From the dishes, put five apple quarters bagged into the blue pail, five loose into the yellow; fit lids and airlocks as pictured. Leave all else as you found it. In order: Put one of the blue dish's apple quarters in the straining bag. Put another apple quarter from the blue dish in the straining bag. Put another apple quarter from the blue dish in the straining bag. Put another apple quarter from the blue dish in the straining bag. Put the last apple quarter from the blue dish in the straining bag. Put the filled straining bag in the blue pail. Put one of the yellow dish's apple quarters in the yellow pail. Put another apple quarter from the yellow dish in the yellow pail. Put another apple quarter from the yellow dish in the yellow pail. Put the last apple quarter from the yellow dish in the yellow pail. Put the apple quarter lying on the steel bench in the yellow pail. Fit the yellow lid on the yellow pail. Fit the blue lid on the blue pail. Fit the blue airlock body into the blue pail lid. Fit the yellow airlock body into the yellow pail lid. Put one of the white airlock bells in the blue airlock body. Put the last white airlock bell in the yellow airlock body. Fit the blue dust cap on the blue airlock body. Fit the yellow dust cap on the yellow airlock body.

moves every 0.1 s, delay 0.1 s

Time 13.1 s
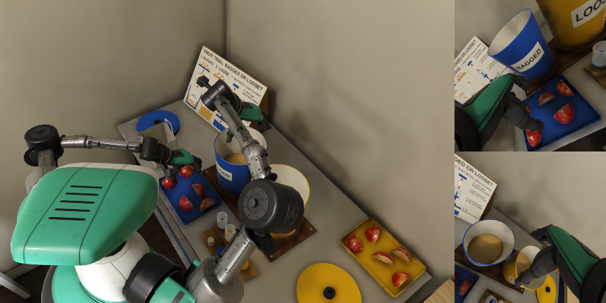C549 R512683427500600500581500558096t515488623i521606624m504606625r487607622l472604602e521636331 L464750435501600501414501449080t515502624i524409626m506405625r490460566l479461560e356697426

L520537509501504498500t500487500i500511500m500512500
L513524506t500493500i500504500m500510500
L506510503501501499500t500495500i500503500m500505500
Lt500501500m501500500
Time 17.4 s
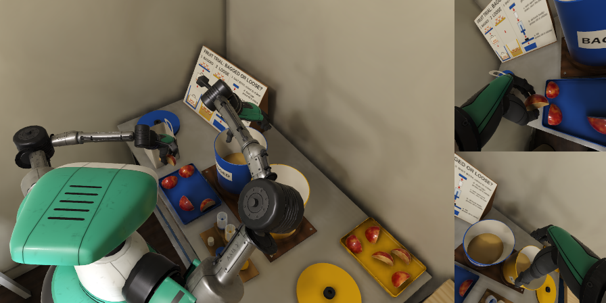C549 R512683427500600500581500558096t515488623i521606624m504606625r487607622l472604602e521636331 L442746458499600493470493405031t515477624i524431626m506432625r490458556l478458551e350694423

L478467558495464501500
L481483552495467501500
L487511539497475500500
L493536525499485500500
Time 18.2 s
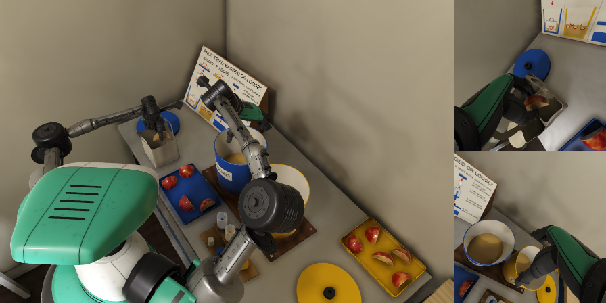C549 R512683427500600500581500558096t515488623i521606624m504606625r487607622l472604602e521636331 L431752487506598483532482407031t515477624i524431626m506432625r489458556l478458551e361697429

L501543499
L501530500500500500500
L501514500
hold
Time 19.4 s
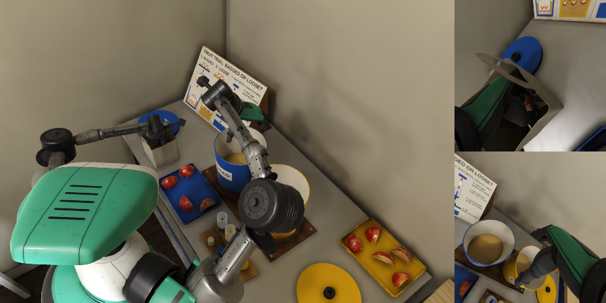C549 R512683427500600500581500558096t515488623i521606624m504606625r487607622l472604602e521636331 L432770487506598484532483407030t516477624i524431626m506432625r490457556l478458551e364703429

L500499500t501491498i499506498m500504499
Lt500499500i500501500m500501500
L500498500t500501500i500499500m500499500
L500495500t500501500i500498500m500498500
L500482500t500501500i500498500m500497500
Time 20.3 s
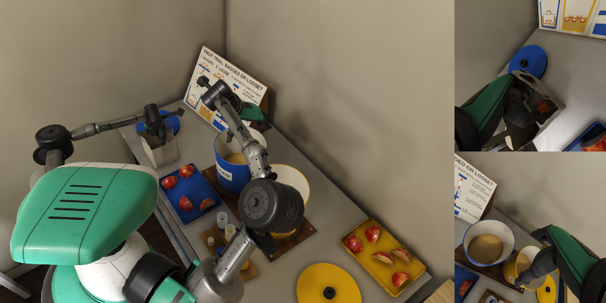C549 R512683427500600500581500558096t515488623i521606624m504606625r487607622l472604602e521636331 L432754487506598484532483407044t516483624i524423626m506425625r490458557l478459551e362699429

L502435495500501501500r500503504l500501503e502479503
L510460478500505501500m501499500r500502504l500500502
L518490459501511501500
L523514448502519501500l501500502
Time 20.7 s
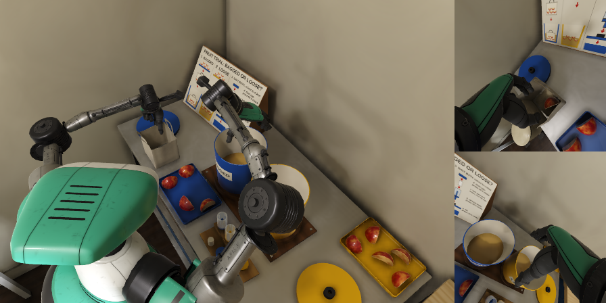C549 R512683427500600500581500558096t515488623i521606624m504606625r487607622l472604602e521636331 L435733481505599484528484405050t515486624i524420626m506421625r490461563l478460556e362692429

L525527444503527500500r500500502
L526533442504532500500l500500502
L526534441504534499500r500499501l500500502
L525533441504535499500r500499501e494507496
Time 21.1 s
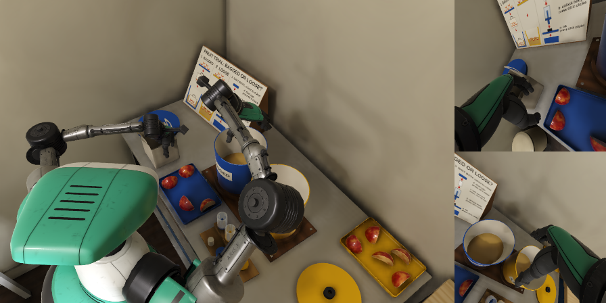C549 R512683427500600500581500558096t515488623i521606624m504606625r487607622l472604602e521636331 L445743458499600490489490401050t515486624i524421626m507421625r490461565l478460558e358695427

L525533441504534498500
L525532442504534497500
L524532444503532497500
L519526454502526497500
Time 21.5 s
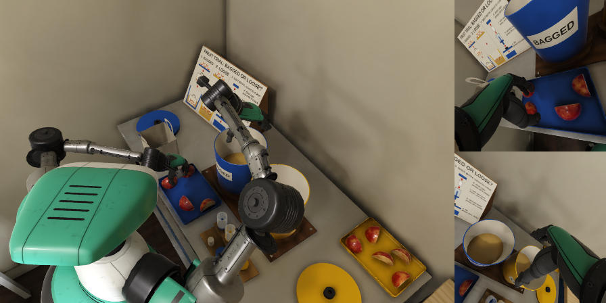C549 R512683427500600500581500558096t515488623i521606624m504606625r487607622l472604602e521636331 L456757435498600498443497418050t515486624i524421626m507421625r490460566l478460559e357700426

L514519466501518497500
L507510482500509498500
L502504494500503499500
L500500499
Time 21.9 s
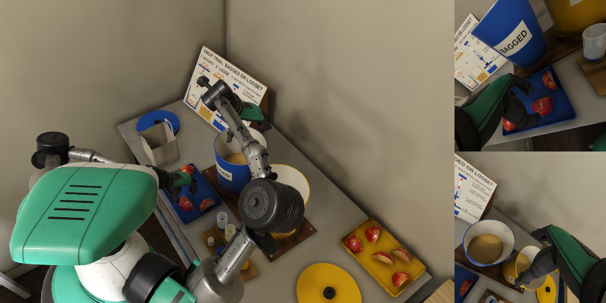C549 R512683427500600500581500558096t515488623i521606624m504606625r487607622l472604602e521636331 L461764423500600500427500432050t515486624i524421626m507421625r490460566l478460559e359704426

L500500500
L500502500
L500512500
L500522500e503505500
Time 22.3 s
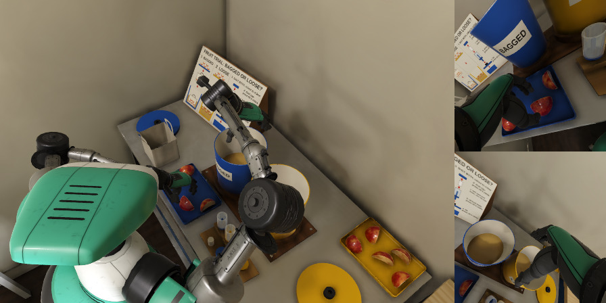C549 R512683427500600500581500558096t515488623i521606624m504606625r487607622l472604602e521636331 L461765423500600500427500432050t515486624i524421626m507421625r490460566l478460559e359705426

L500527499
L501525500
L500516499
hold
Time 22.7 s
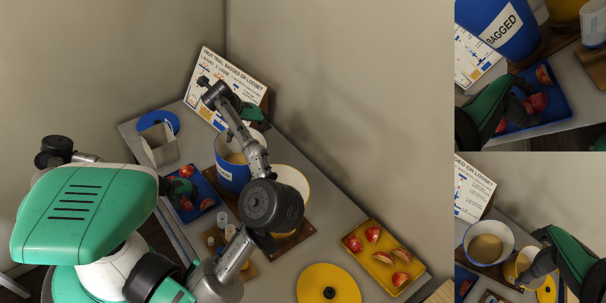C549 R512683427500600500581500558096t515488623i521606624m504606625r487607622l472604602e521636331 L461775423500600500427500432050t515486624i524421626m507421625r490460566l478460559e361708426

hold
hold
L500500500t500494500i500506500m500506500
Lt500489500i500512500m500511500
Lt500488500i500513500m500512500
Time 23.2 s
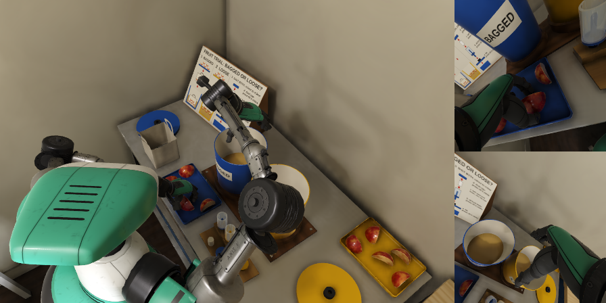C549 R512683427500600500581500558096t515488623i521606624m504606625r487607622l472604602e521636331 L461776423500600500427500432045t515483624i524423626m507423625r490460566l478460559e361708426

Lt500490500i500513500m500512500
Lt500501500i500502499m500501500
Lt501494498i499503498m499502498r500500499
Lt502485496i499505497m499504497r500500497l501500498
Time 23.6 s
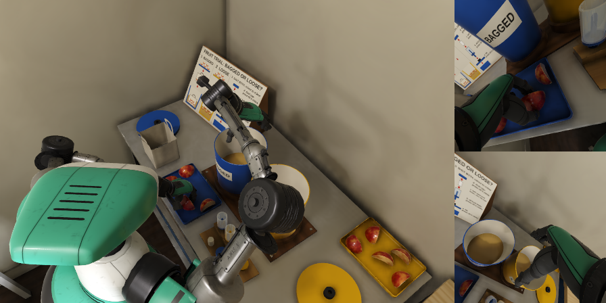C549 R512683427500600500581500558096t515488623i521606624m504606625r487607622l472604602e521636331 L461776423500600500427500432033t515480625i524432626m507431626r490460566l478460559e361708426

Lt502481495i499507498m499506497
Lt501484496i499508498r500500497l501499497
Lt501484496i499509498m500508497r500500497
Lt501487497i499508498m500507498l501500498
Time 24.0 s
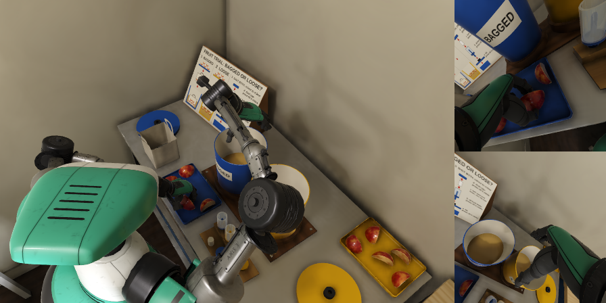C549 R512683427500600500581500558096t515488623i521606624m504606625r487607622l472604602e521636331 L461776423500600500427500432030t515477624i524431625m506431625r490460563l479460556e361709426

Lt501490498i499507499m500505499r500500497l500500498
Ll500500498
L500492500t501489498r500499497l500500498
L500479501r500499497l500499498
L495468512499498500500
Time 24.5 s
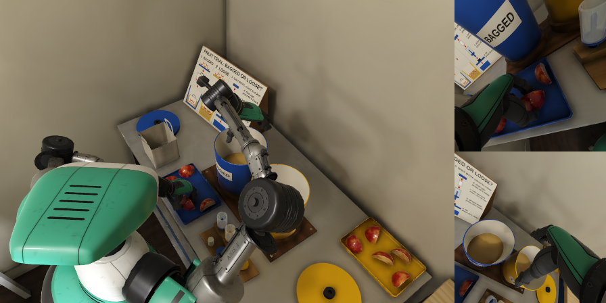C549 R512683427500600500581500558096t515488623i521606624m504606625r487607622l472604602e521636331 L461775423500600500427500432031t515477624i523432626m506431625r490460559l479460554e361708426

L487465529499495501500
L481466544499488502500t501488497r500499499l500499498
L478468551498478502500t501489498
L477469552496471503500r500499499
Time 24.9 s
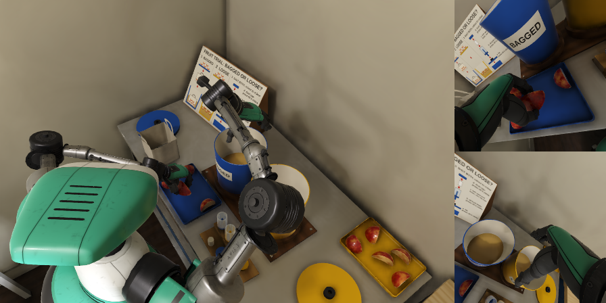C549 R512683427500600500581500558096t515488623i521606624m504606625r487607622l472604602e521636331 L456761433499600499433499426031t515477624i523432626m506431625r490459557l478458552e355701425

L477470553495468503500t501488497m500506498r499499499e501486503
L477470553496467503500t501486497i500507498
L477469554496466502500t501484497i499508498m500507498r500499500
L477469553495466502500i499509498r500499500
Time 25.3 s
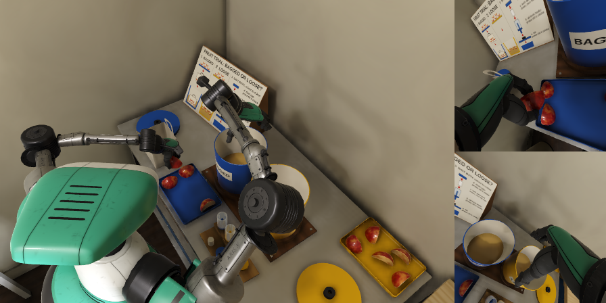C549 R512683427500600500581500558096t515488623i521606624m504606625r487607622l472604602e521636331 L446748455498600492471492405031t515477624i523432626m506431625r490458556l478458551e354696425

L476469553495467501500t501483496
L475470552496470501500
L474471551497475500500
L477486543499483500500e510492505
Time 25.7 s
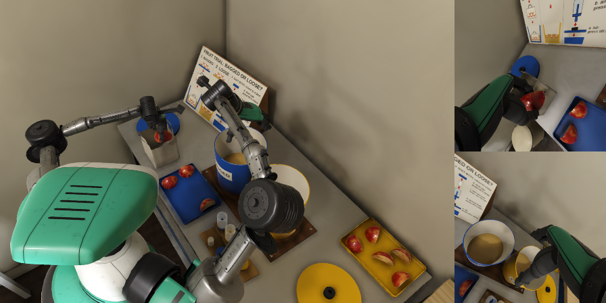C549 R512683427500600500581500558096t515488623i521606624m504606625r487607622l472604602e521636331 L436736477503599484518484403030t514477624i524432626m507431625r490457556l478458550e359693428

L484514530500492501500
L492537516
L498549506
L501552501t503484496m499508497
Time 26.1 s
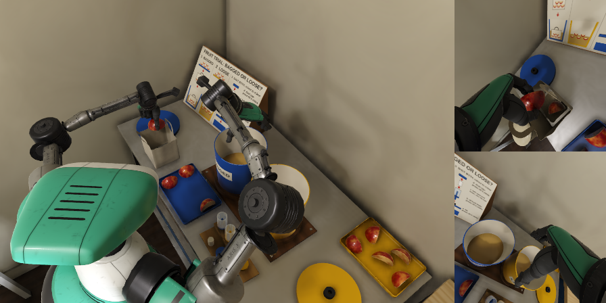C549 R512683427500600500581500558096t515488623i521606624m504606625r487607622l472604602e521636331 L429739490506598482533481407030t514477624i524432626m507431625r490457556l478458550e361693429

L502552500
L502546500t502483496i499511497m500510497
L502538499
L501525499
